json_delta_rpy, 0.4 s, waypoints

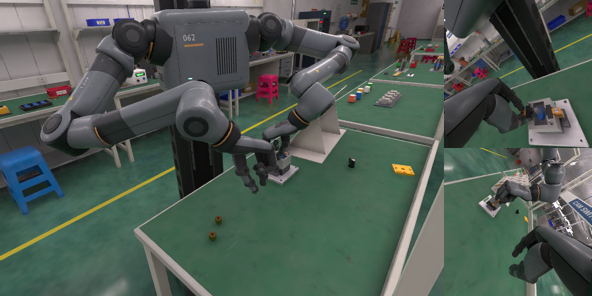R 467 -48 837, 29 13 -95, -19 98 8, 6, tips 17 31 124, 25 62 125, 6 44 75, -13 40 66. L 286 132 773, -1 -1 -100, 69 72 -2, 0, tips 17 -35 124, 24 -56 125, 6 -45 64, -14 -43 57. Base. Camera 845 -308 1163, -81 37 -46, 43 90 -5

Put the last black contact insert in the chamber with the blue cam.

{"right": {"position": {"x": 0.6, "y": 0.1, "z": 0.1}, "rotation": {"roll": -0.2, "pitch": 0.5, "yaw": 0.6}, "thumb": {"thumb_x": -0.1, "thumb_y": 0.0, "thumb_z": 0.0}, "index": {"index_x": -0.2, "index_y": 0.0, "index_z": 0.0}, "middle": {"middle_x": 0.0, "middle_y": 0.1, "middle_z": -0.4}, "ring": {"ring_x": -0.1, "ring_y": 0.0, "ring_z": 0.1}}, "left": {"position": {"x": 0.1, "y": 0.5, "z": -2.5}, "thumb": {"thumb_x": 2.3, "thumb_y": -8.1, "thumb_z": -2.1}, "index": {"index_x": -1.0, "index_y": 7.7, "index_z": -2.8}, "middle": {"middle_x": 0.0, "middle_y": -0.1, "middle_z": 0.0}, "ring": {"ring_x": 0.1, "ring_y": -0.1, "ring_z": 0.0}}, "base": {"forward": -0.1, "left": 0.0, "turn_left": -0.1}}
